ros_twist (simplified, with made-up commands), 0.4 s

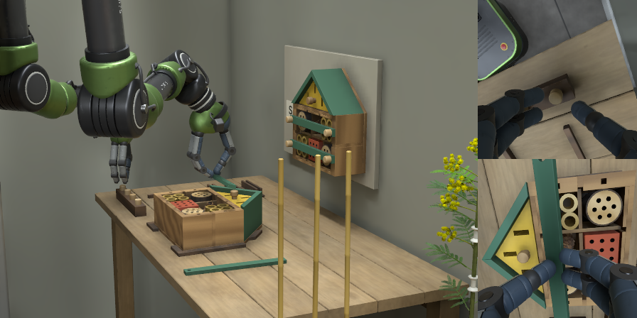R 450 42 151, 5 -1 -100, -98 18 -5, 3, tips 0 -10 143, 12 10 144, -12 11 144. L 414 438 63, -6 -7 -100, 65 76 -9, 27, tips 0 23 145, 12 -22 147, -12 -22 147. Base. Camera -424 -1413 555, 53 82 -22, 84 -55 -1

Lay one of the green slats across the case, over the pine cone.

right_twist: {linear: {x: 0.000, y: 0.013, z: -0.072}, angular: {x: 0.00, y: 0.00, z: 0.00}}
right_gripper: {position: 0.000}
right_thumb: {thumb_x: 0.000, thumb_y: 0.000, thumb_z: 0.000}
right_index: {index_x: 0.000, index_y: 0.000, index_z: 0.000}
right_middle: {middle_x: 0.000, middle_y: 0.000, middle_z: 0.000}
left_twist: {linear: {x: 0.000, y: 0.000, z: 0.000}, angular: {x: 0.00, y: 0.00, z: 0.00}}
left_gripper: {position: 0.027}
left_thumb: {thumb_x: 0.000, thumb_y: 0.000, thumb_z: 0.000}
left_index: {index_x: 0.000, index_y: 0.000, index_z: 0.000}
left_middle: {middle_x: 0.000, middle_y: 0.000, middle_z: 0.000}
cmd_vel: {linear: {x: 0.000, y: 0.000}, angular: {z: 0.000}}
